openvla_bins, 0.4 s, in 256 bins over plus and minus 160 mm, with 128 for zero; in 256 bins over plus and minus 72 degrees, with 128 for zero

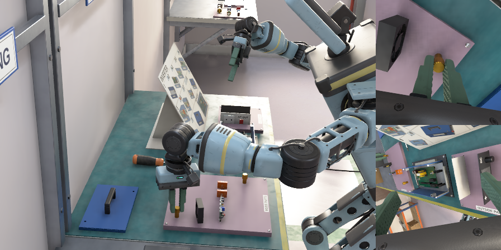R 167 -208 2154, -31 87 -37, 3 40 92, 110. L -30 225 1544, -3 91 41, -97 8 -24, 14. Base. Camera 877, 3 -91 -41

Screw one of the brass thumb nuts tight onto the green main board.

128 128 128 128 128 128 255 133 90 119 128 130 129 1 128 128 128
